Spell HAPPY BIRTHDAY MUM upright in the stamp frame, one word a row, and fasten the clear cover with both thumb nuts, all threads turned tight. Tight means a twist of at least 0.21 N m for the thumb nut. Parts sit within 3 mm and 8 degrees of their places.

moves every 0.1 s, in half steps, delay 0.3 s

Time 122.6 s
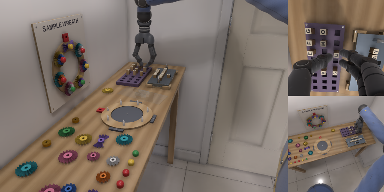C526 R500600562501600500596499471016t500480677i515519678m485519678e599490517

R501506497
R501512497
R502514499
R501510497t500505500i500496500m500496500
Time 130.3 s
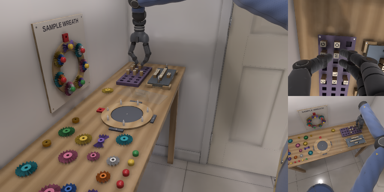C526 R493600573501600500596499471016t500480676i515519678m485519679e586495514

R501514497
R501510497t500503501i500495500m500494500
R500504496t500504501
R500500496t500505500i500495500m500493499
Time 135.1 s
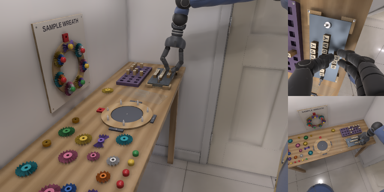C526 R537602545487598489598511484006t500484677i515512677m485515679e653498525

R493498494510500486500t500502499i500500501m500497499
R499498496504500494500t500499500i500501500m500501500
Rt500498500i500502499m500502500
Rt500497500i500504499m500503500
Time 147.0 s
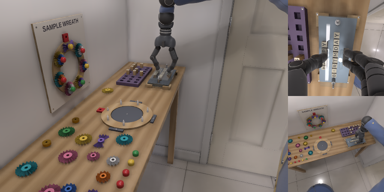C526 R527600544500600500596500471043t500465677i515531678m485531678e633491523

R472466459501514502500t500517496i500486497m500486497
R456482438501522502500t500503501i500497501m500496501
R444492423500528500500t500498501i500501501m500501501
R439496416500530500500t500504500i500497500m500497500e446494492
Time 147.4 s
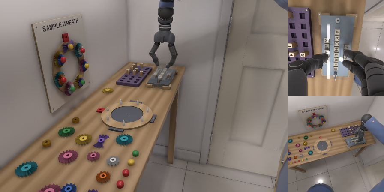C526 R525593541500600500595501467034t500471675i515528677m485527677e632487522

R440498413501532502500t500499501i500501501m500501501e444472482
R441494415500532504500t500499501e444472480
R441494415500532504500m500503501e444490487
R441498415499532503500e441504490
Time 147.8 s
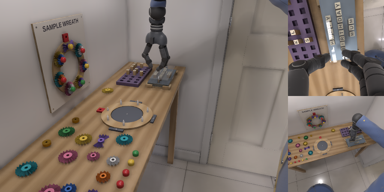C526 R513592524499600501585502448025t500476675i515523677m485523677e623485521

R440498418499530503500e438508489
R439496416499530503500e437506485
R440496413497532503500e436504483
R438496414498532505500e435506481
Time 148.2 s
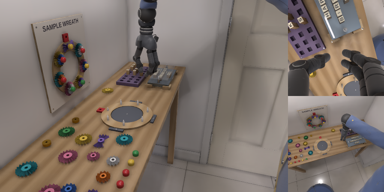C526 R499592505497600502570504428029t500473676i515525678m485525678e610481517

R439496416500530504500e434488471
R441498415499530503500e430476462
R441494415499530503500e431488464
R441496415497532503500e431506468
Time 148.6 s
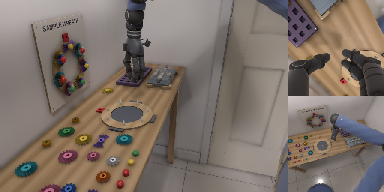C526 R485592487495600503550505414030t500473676i515525678m485526678e595480512

R439498416498532505500e433512469
R439498416500530504500e430512466
R439496416500530504500e431512464
R441496415497530503500e432514461
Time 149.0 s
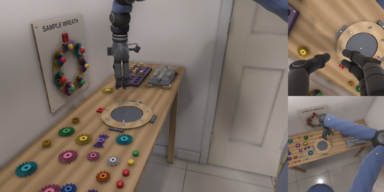C526 R472592468494600503527504404030t500473676i515525678m485526678e579477503

R441496415497530503500e431516457
R440498418498530505500e433498446
R438506420498530505500e434488437
R438524436499524503500e432512444
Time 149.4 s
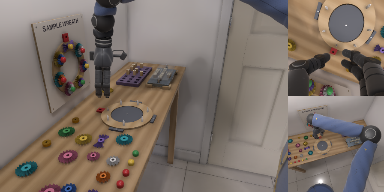C526 R458592450493600504504504400030t500473676i515525678m485526678e563479494

R436542455499518503500e435538458
R448552481499510503500
R463548497
R477534502
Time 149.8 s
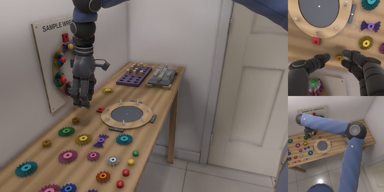C526 R445596434492600504483503401030t500473676i515526678m485526678e548478480

R488520502
R496508500
hold
hold
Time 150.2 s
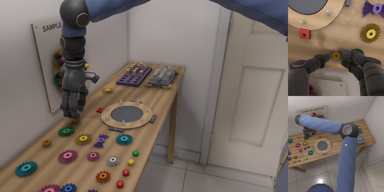C526 R437605433491600504480502402030t500473676i515526678m485526678e540486476

hold
hold
hold
R500498500
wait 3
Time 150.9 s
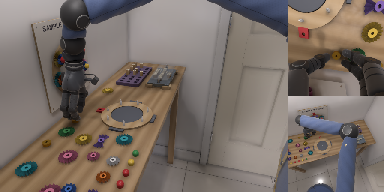C526 R436606433491599504481502402030t500473676i515526678m485526678e539487476

R496504500
R490512502
R490518502
R494518500
R497516499
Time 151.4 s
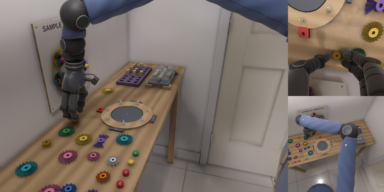C526 R436607434491599504481502402030t500473676i515526678m485526678e539488476

R499512498t500504500i500495500m500495500
R501508497t500505500
R501504497i500494500m500495500
Rt500505500i500494500m500495500
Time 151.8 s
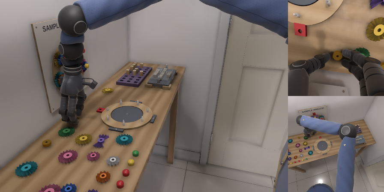C526 R434611434491600504481502402030t500473676i515526678m485526678e537491476

Rt500505500m500495500
Rt500499500i500499500m500495500
Rt500501499i500498499m500499499
Rt500505498i500495498m500497498
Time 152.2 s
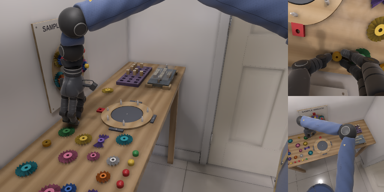C526 R434612434491600504481502402020t500478677i515521678m485520678e537492476

Rt500510497i500492498m500495498
Rt500511497i500491498m500493498
hold
R501500497
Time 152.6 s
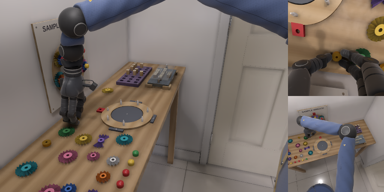C526 R434612434491600503481502402018t500479676i515521678m485518678e537492476

R501492497
R504480499e500488496
R509470497e506480498
R513464495
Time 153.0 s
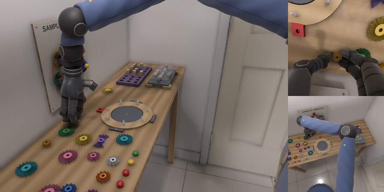C526 R434612434491600503481502402015t500481676i515520678m485518678e537492476

R519462495
R525458493
R521466492
R513478495
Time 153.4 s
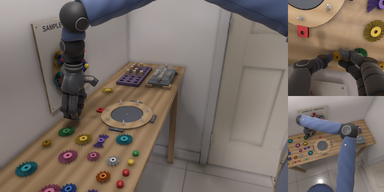C526 R436607434491599504481502402015t500481676i515519678m485518678e539487476

R506488498
hold
hold
R513484500
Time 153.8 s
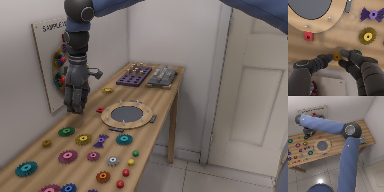C526 R440600433490599504481502402015t500481676i515519678m485518678e542483478

R527468503
R543454514502490499500
R555454527501476497500e550462524
R560466540502454495500
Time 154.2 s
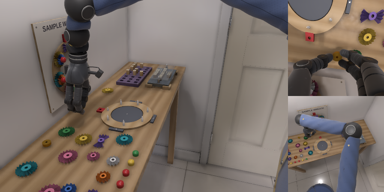C526 R441599434491599504481502402015t500481676i515519678m485518678e544482479

R561486554504436492500
R559496561504428492500
R559498561504426492500e553476527
R560496559504426492500e551474522
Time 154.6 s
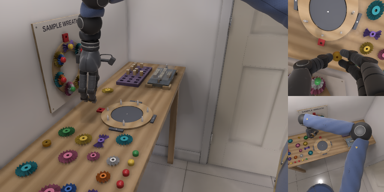C526 R452590440491600504500504400015t500481676i515519678m485518678e555474484

R560496559504426492500e551476522
R559498561502426495500e550480520
R559496561502426495500
R559496561502426493500
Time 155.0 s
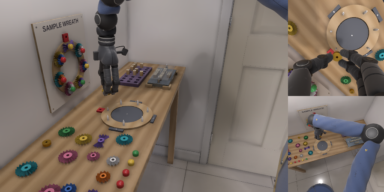C526 R466590454495600502554505416015t500481676i515519678m485518678e567468491

R558498559500424494500
R558498559500426494500e547480510
R559496561500426494500e543478507
R559496561499424496500e543480507
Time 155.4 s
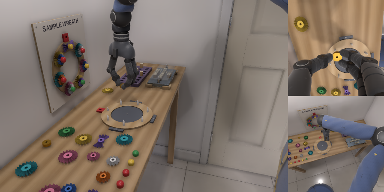C526 R479590469498600502591502459015t500481676i515519678m485518678e580463496

R559498561499426496500
R558498559498426494500
R558496559498426494500
R559496561496426495500e536482499
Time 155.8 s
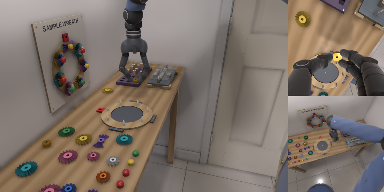C526 R492590483502600500599498516015t500481676i515519678m485518678e592458498

R559496561496426495500e534486500
R558498559494426496500e538504516
R556498558495428498500e543524531
R550498554495436498500e542540540
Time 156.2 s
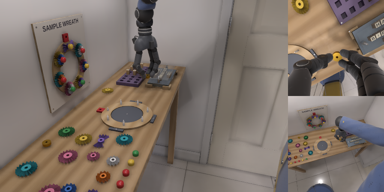C526 R505590497506600499574496567015t500481676i515519678m485518678e601454499

R545498547497444497500e540554545
R534502534497456497500e530554540
R523508521499470496500e516546530
R512512508501484497500e503530518
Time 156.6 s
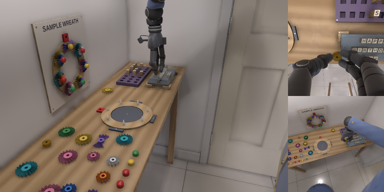C526 R517590511508600498529500596015t500481676i515519678m485518678e612457504

R503512501
R501506497
R501500497
R501498497500500500500
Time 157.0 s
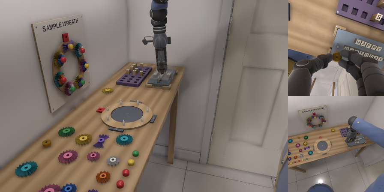C526 R523592517510599498505501600015t500481676i515519678m485518678e618466511

hold
hold
hold
hold
